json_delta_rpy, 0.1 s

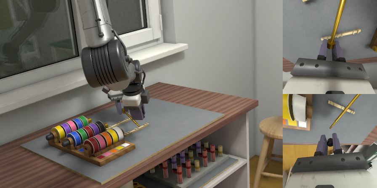R 83 9 116, 0 33 -94, 3 94 33, 18. L -28 190 64, 0 0 -100, -83 -55 0, 18. Camera 453 -1286 628, -25 92 -31, 97 23 -10

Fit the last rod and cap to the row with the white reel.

{"right": {"position": {"x": -10.4, "y": -11.1, "z": 3.5}, "rotation": {"roll": 2.3, "pitch": -3.0, "yaw": 1.4}, "grip": 0.10}, "left": {"position": {"x": 8.8, "y": -0.1, "z": -0.4}, "rotation": {"roll": 0.1, "pitch": 0.1, "yaw": -3.7}, "grip": 0.09}}
